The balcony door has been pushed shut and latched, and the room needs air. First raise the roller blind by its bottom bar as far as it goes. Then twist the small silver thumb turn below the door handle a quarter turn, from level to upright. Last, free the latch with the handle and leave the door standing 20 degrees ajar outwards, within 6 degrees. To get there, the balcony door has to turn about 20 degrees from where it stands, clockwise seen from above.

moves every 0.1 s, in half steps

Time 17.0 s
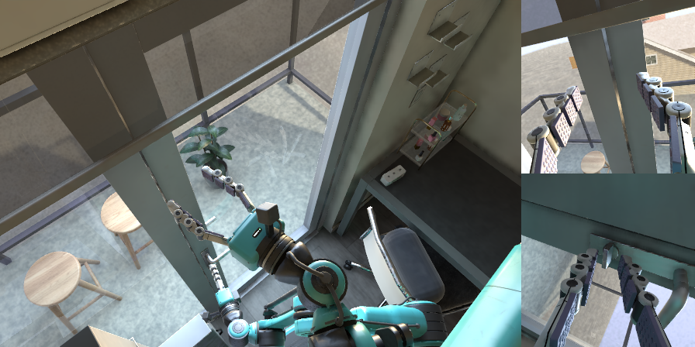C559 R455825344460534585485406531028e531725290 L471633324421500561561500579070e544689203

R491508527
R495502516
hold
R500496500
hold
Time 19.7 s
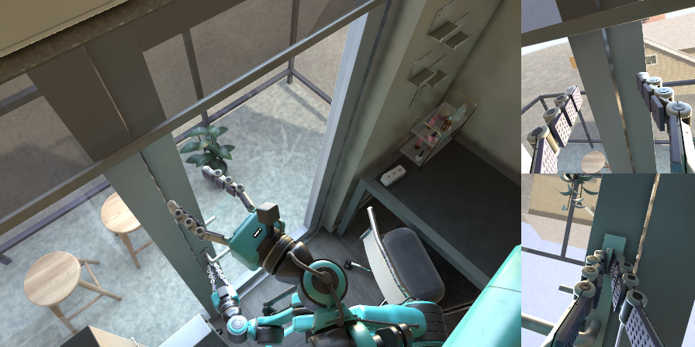C559 R453826346459534585410502456009e530727292 L471633324421500561561500579070e544689203

R500496503500500497500
hold
hold
R500496503497504503523
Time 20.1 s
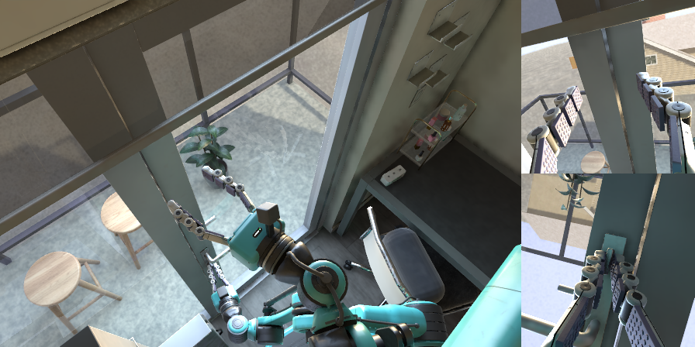C559 R453826346459534584411503455009e530727292 L471633324421500561561500579070e544689203

R504494498495506506528
R510490485490508512500
R518484465485510519520
R526476452480512525500
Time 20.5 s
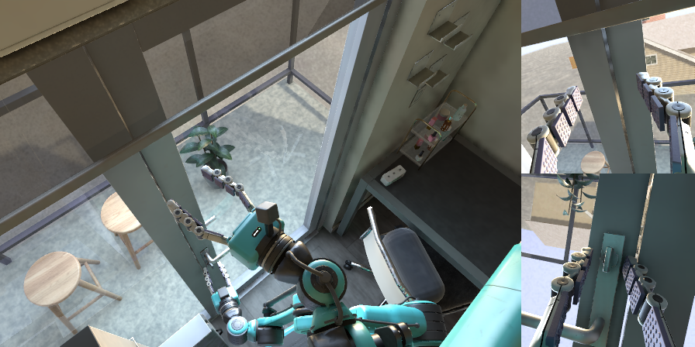C559 R454825344460536584409494459044e531724290 L471633324421500561561500579070e544689203

R533470447477514528505
R534468455473516530500
R535464469473516530500
R536462488474516533500
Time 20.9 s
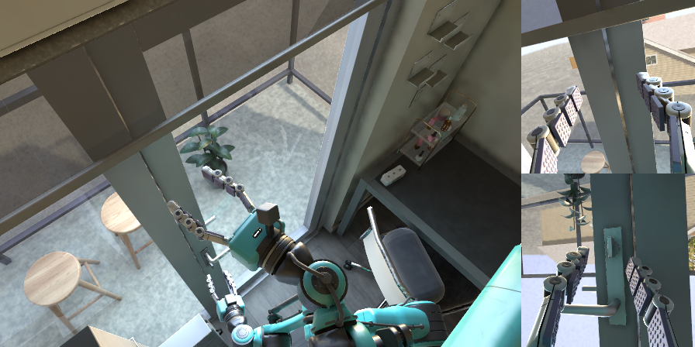C559 R460820336460542582409472470049e537716287 L471633324421500561561500579070e544689203

R537460499475516531500
R537458512475516531500
R536456519475514531500
R537454525474514533500
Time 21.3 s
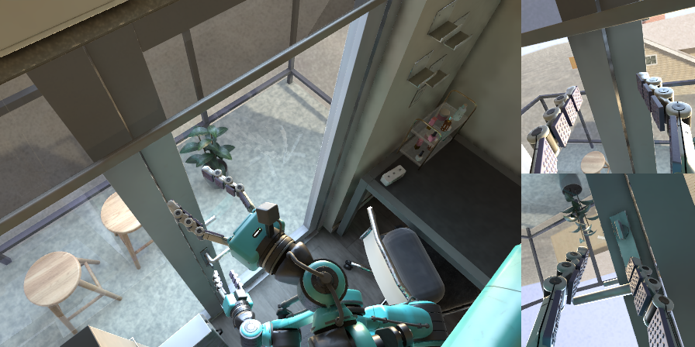C559 R466813337460547578414451485049e544706289 L471633324421500561561500579070e544689203

R537454527474516533500
R537454527475516531500
R537454527475516531500
R537454527475516531500
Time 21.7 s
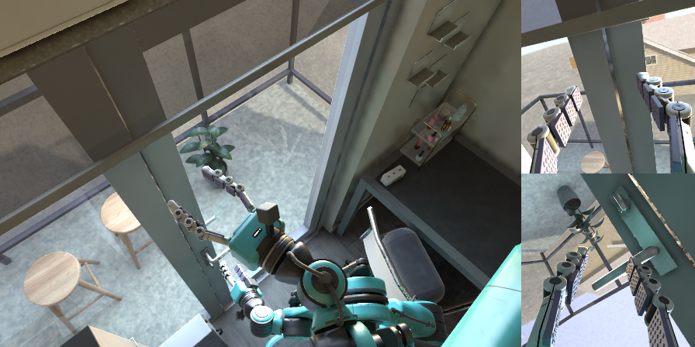C559 R472806342457552574425434503049e555696293 L471633324421500561561500579070e544689203

R536456529476516532500
R530462529475516534500
R522470533475514534500
R511482537475514531500
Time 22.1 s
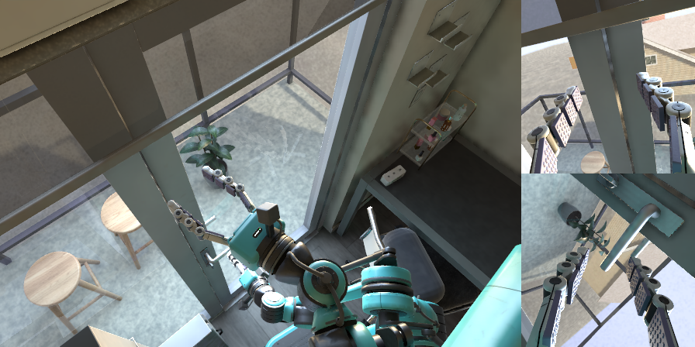C559 R478799348454554570441422522049e565689296 L471633324421500561561500579070e544689203

R497496542475514531500
R481516546475516531500
R471530549477514528494
R470532543485510519500
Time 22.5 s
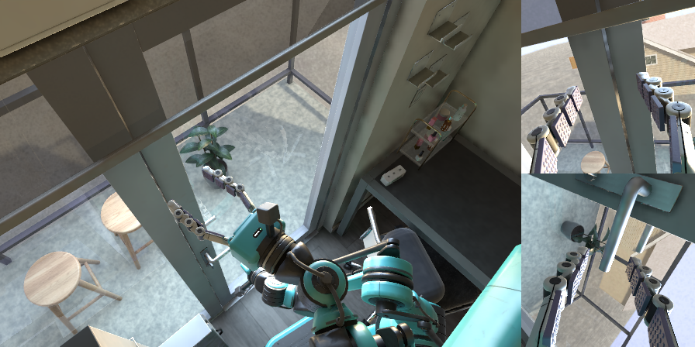C559 R475801356450556566459417539049e564690301 L471633324421500561561500579070e544689203

R476524532491504511500
R489512517
R498504506
hold
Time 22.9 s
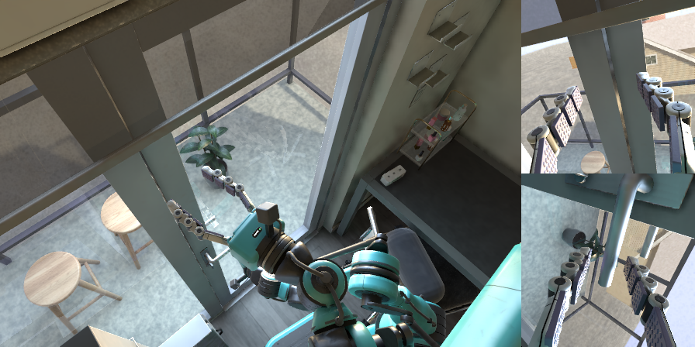C559 R472805360448556564464417543043e560693304 L471633324421500561561500579070e544689203

hold
hold
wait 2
R503498500500502503460
R503500500499504504460
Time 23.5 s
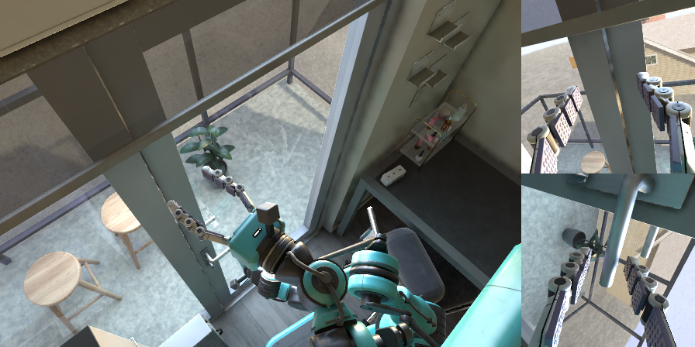C559 R472805360448556565465417543041e560694304 L471633324421500561561500579070e544689203

R501508498494508508460
R501514498490512512466
R501524496485516519500
R497530495481520523500
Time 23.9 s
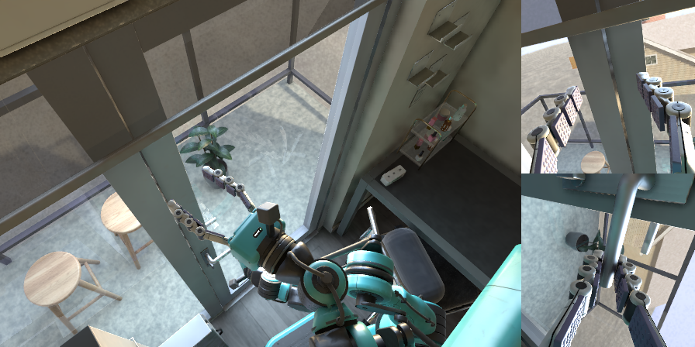C559 R472808360448555565475417550014e557695305 L471633324421500561561500579070e544689203

R495532493480522525500
R492534491477524525500
R490534490477524525500
R489532488477524525500
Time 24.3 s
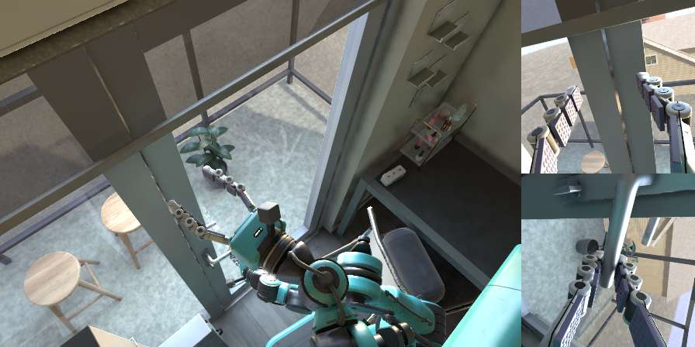C559 R470813359448555565494422562015e553699305 L471633324421500561561500579070e544689203

R489528488481520523500
R489522488484516520500
R488516493487512513500
R484512497491508508500
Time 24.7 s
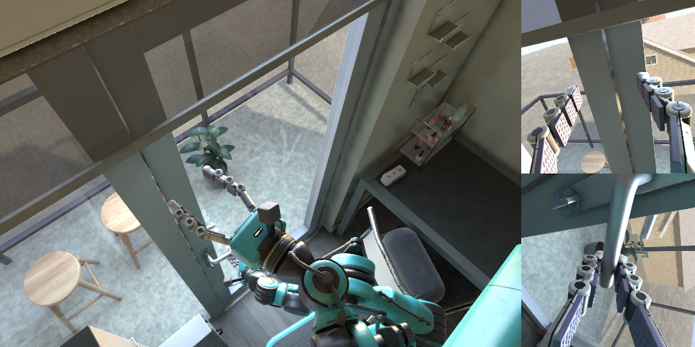C559 R469816359448555566507427567015e549702305 L471633324421500561561500579070e544689203

R478506508
R469502519497500500500 L500498500
R460496534501494496500
R452492546503490493500
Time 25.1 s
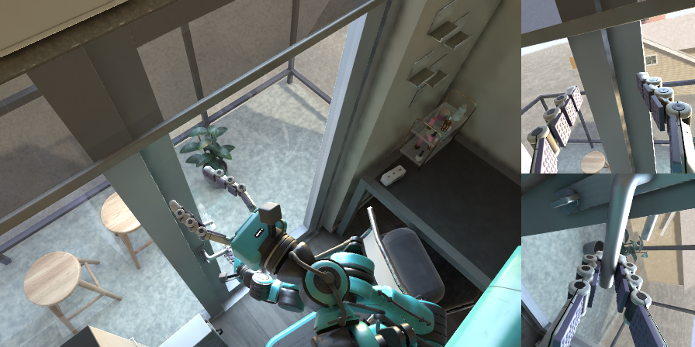C559 R466816362450556566507427567015e549703307 L472633324421500561561500579070e544689203

R447486560508486491500
R442480569509486489500
R438474576510486488500
R440472580510486485500
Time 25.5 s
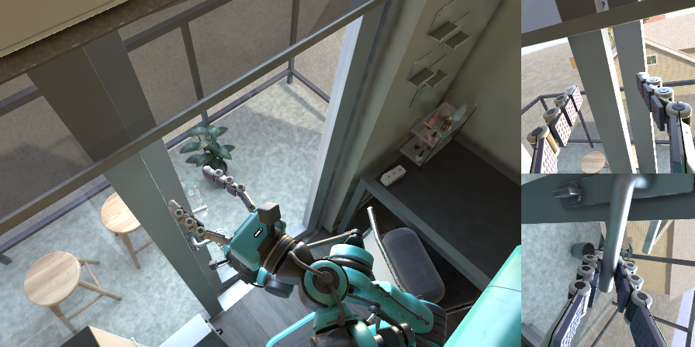C559 R455812375449556566493421561014e549704311 L471633324421500561561500579070e544689203

R441470583508486486500
R443470583509488489500
R447474578508490491500
R454476573505492494500
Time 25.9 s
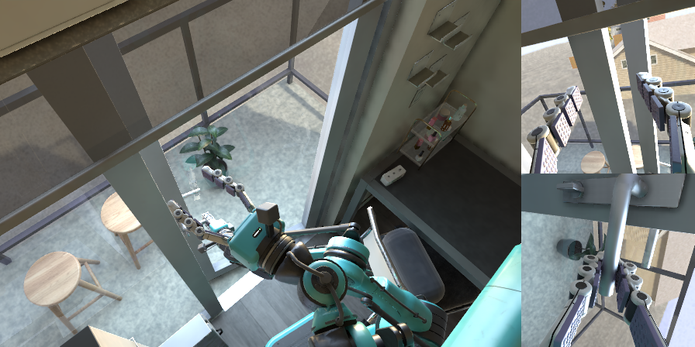C559 R445807390450556566481419555012e548707317 L471633324421500561561500579070e544689203

R463480562503494497500
R472482554502496501500
R480482541 L505496497500500500500
R490482528500498503500
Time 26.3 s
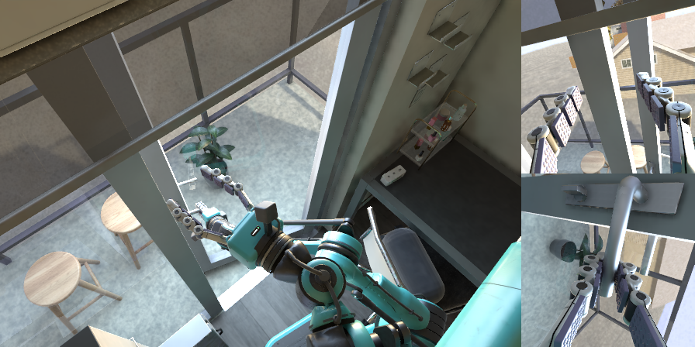C559 R438807399449556565480419554012e546712321 L470634324421500561561500579070e544689203

R500482513
R505482504
hold
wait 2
R510484498500498500540
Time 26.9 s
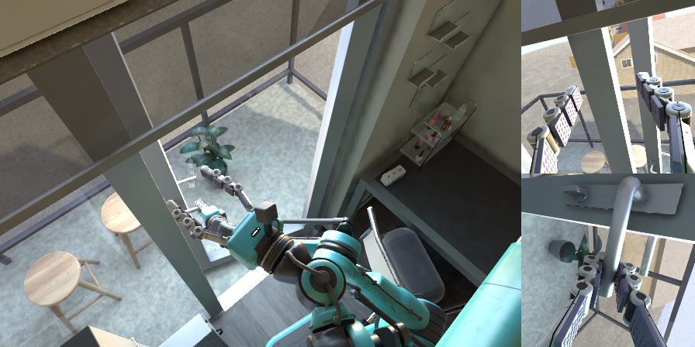C559 R438807401449556565480418554011e546713322 L470634324421500561561500579070e544689203

R511484496500498500540
R517480488500500500540
R525478479499500502540 L507496498
R534470464499500502526
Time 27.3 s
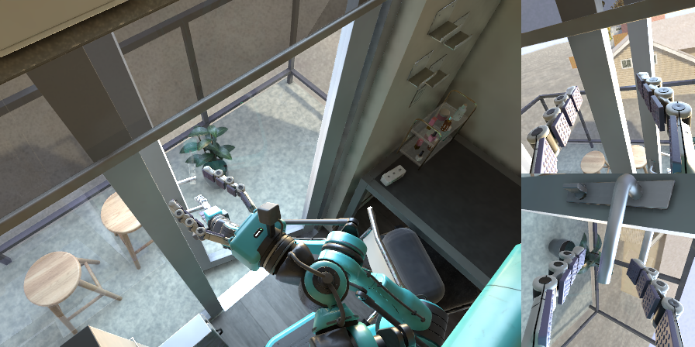C559 R441804398449556565480418554065e548710321 L471633324421500561561500579070e544689203

R550458451
R564446436
R571440431 L507496498
R570442433
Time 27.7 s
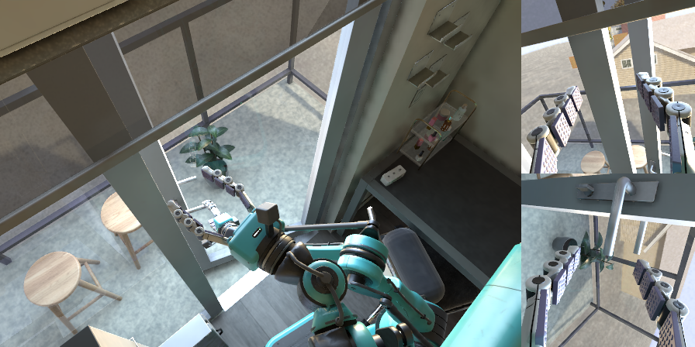C559 R450796388448556565481418554069e556699315 L471633324421500561561500579070e544689203

R563446438
R552458452
R535470466
R519482482
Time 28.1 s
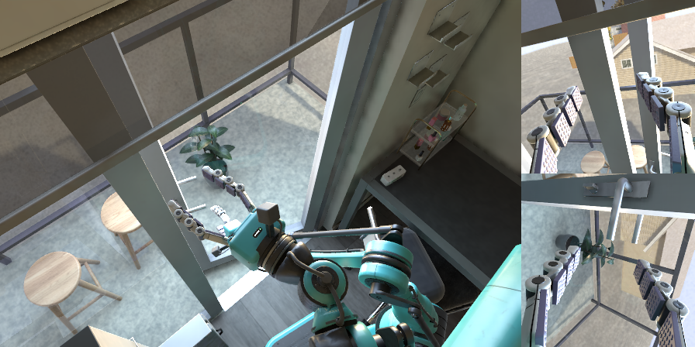C559 R460788379448556565481418555069e566691308 L471633324421500561561500579070e544689203

hold
hold
hold
hold
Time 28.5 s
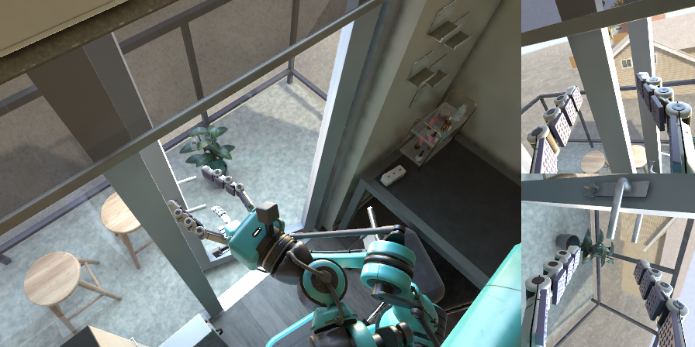C559 R461788378448556565481418555069e567690308 L471633324421500561561500579070e544689203

hold
hold
hold
hold
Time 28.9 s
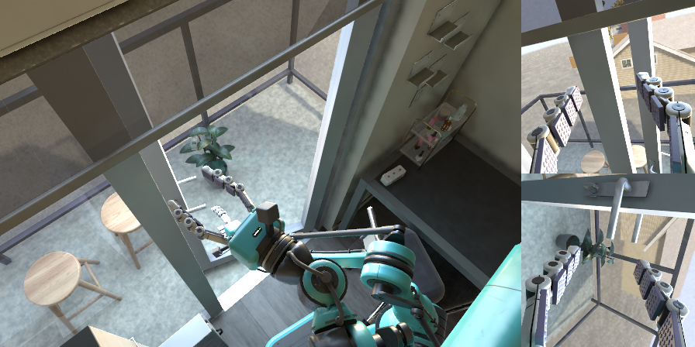C559 R461788378448556565481418555069e567690308 L471633324421500561561500579070e544689203

done
